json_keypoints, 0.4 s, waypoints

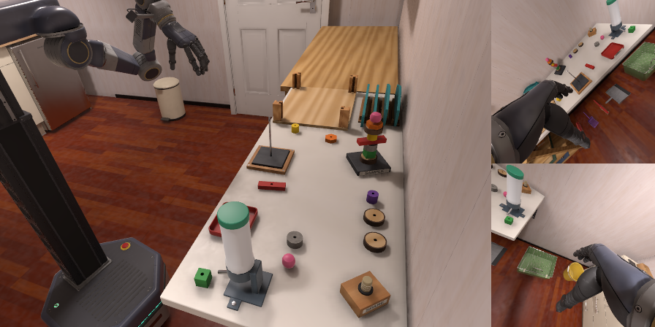R 543 -328 274, 0 0 -100, 100 0 0, 96, tips 15 -12 123, 21 106 124, 4 106 125, -13 107 122, -28 104 102. L 346 416 278, 0 0 -100, -100 0 0, 96, tips 15 12 123, 21 -106 124, 4 -106 125, -13 -107 122, -28 -104 102. Base. Camera 1082 -282 609, -49 64 -59, 83 56 -8
{"right": {"points": [542.7, -327.7, 393.8, 484.6, -327.7, 273.8, 600.6, -327.7, 273.7], "thumb": [14.9, -12.0, 123.1], "index": [21.1, 105.6, 124.3], "middle": [3.9, 106.3, 125.3], "ring": [-12.6, 106.7, 121.6], "little": [-28.2, 104.3, 102.2]}, "left": {"points": [346.1, 416.3, 398.1, 287.9, 416.2, 278.2, 403.9, 416.3, 278.0], "thumb": [15.0, 12.0, 123.1], "index": [21.1, -105.7, 124.2], "middle": [4.0, -106.2, 125.3], "ring": [-12.5, -106.9, 121.5], "little": [-28.2, -104.4, 102.2]}, "base": [0.0, 0.0, 0.000]}

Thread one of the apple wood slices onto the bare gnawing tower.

{"right": {"points": [542.9, -327.3, 394.2, 490.2, -327.3, 274.2, 595.3, -327.3, 274.1], "index": [17.1, 105.6, 124.3], "middle": [3.9, 61.9, 110.3], "ring": [-12.6, 64.7, 115.6], "little": [-26.1, 80.3, 109.2]}, "left": {"points": [346.2, 416.7, 398.6, 288.0, 416.5, 278.7, 404.0, 416.6, 278.5]}}
